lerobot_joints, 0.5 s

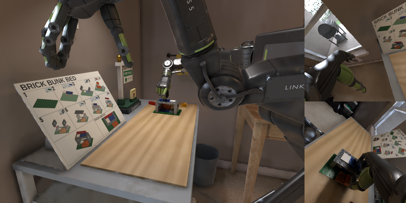R joints 78 95 -91 77 134 -75 -93, 335 -538 84, 2 3 -100, 41 91 3, 22, tips 17 22 106, 16 73 110, 6 44 73, -10 40 66, -21 39 59. L joints 75 -23 16 84 -31 -115 -13, 582 133 337, 0 0 -100, -100 0 0, 96, tips 15 12 123, 21 -106 124, 4 -106 125, -13 -107 122, -28 -104 102. Torso joints 343. Base. Camera 510 443 348, -9 -96 -27, -100 9 0
{"right_j1.pos": 77.8, "right_j2.pos": 94.6, "right_j3.pos": -91.2, "right_j4.pos": 77.4, "right_j5.pos": 133.8, "right_j6.pos": -75.4, "right_j7.pos": -93.1, "right_grip.pos": 23, "right_thumb_x.pos": 16.6, "right_thumb_y.pos": 21.9, "right_thumb_z.pos": 106.3, "right_index_x.pos": 16.4, "right_index_y.pos": 73.2, "right_index_z.pos": 109.7, "right_middle_x.pos": 6.2, "right_middle_y.pos": 44.0, "right_middle_z.pos": 73.4, "right_ring_x.pos": -9.8, "right_ring_y.pos": 40.3, "right_ring_z.pos": 65.7, "right_little_x.pos": -21.2, "right_little_y.pos": 39.3, "right_little_z.pos": 59.1, "left_j1.pos": 75.2, "left_j2.pos": -23.4, "left_j3.pos": 16.0, "left_j4.pos": 83.6, "left_j5.pos": -31.4, "left_j6.pos": -115.2, "left_j7.pos": -13.3, "left_grip.pos": 100, "left_thumb_x.pos": 15.0, "left_thumb_y.pos": 12.0, "left_thumb_z.pos": 123.1, "left_index_x.pos": 21.1, "left_index_y.pos": -105.6, "left_index_z.pos": 124.2, "left_middle_x.pos": 3.9, "left_middle_y.pos": -106.2, "left_middle_z.pos": 125.3, "left_ring_x.pos": -12.6, "left_ring_y.pos": -106.9, "left_ring_z.pos": 121.5, "left_little_x.pos": -28.2, "left_little_y.pos": -104.4, "left_little_z.pos": 102.2, "t1.pos": 342.9, "forward.pos": 0.0, "left.pos": 0.0, "turn_left.pos": 0.0}

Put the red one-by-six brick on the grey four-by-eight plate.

{"right_j1.pos": 78.2, "right_j2.pos": 95.0, "right_j3.pos": -90.1, "right_j4.pos": 79.0, "right_j5.pos": 131.8, "right_j6.pos": -75.7, "right_j7.pos": -91.0, "right_grip.pos": 22, "right_thumb_x.pos": 16.6, "right_thumb_y.pos": 21.8, "right_thumb_z.pos": 106.3, "right_index_x.pos": 16.4, "right_index_y.pos": 72.8, "right_index_z.pos": 108.2, "right_middle_x.pos": 6.2, "right_middle_y.pos": 44.0, "right_middle_z.pos": 74.0, "right_ring_x.pos": -9.9, "right_ring_y.pos": 40.4, "right_ring_z.pos": 65.2, "right_little_x.pos": -20.9, "right_little_y.pos": 39.5, "right_little_z.pos": 58.2, "left_j1.pos": 75.3, "left_j2.pos": -23.2, "left_j3.pos": 16.2, "left_j4.pos": 83.7, "left_j5.pos": -31.3, "left_j6.pos": -115.3, "left_j7.pos": -13.5, "left_grip.pos": 100, "left_thumb_x.pos": 15.0, "left_thumb_y.pos": 11.9, "left_thumb_z.pos": 123.1, "left_index_x.pos": 21.1, "left_index_y.pos": -105.6, "left_index_z.pos": 124.2, "left_middle_x.pos": 3.9, "left_middle_y.pos": -106.2, "left_middle_z.pos": 125.3, "left_ring_x.pos": -12.6, "left_ring_y.pos": -106.9, "left_ring_z.pos": 121.5, "left_little_x.pos": -28.2, "left_little_y.pos": -104.4, "left_little_z.pos": 102.2, "t1.pos": 343.1, "forward.pos": 0.0, "left.pos": -0.1, "turn_left.pos": 0.0}
